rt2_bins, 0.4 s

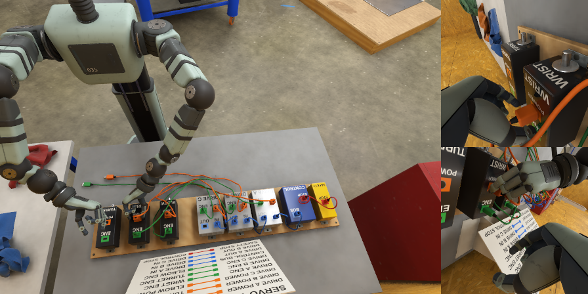R 658 -21 1019, 86 12 -49, -23 96 -16, 20, tips 12 16 104, 12 62 105, 5 36 62, -8 34 55. L 603 73 915, 76 1 -65, 0 100 1, 21, tips 12 -16 105, 13 -63 105, 5 -36 62, -9 -34 55. Base. Camera 828 319 1778, -48 9 -87, 12 99 4

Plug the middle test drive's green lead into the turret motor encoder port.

0 128 128 128 128 128 128 191 128 128 128 128 128 128 128 128 128 128 128 128 97 120 150 122 146 142 189 128 128 128 128 128 128 128 128 128 128 128 128 128 128 128
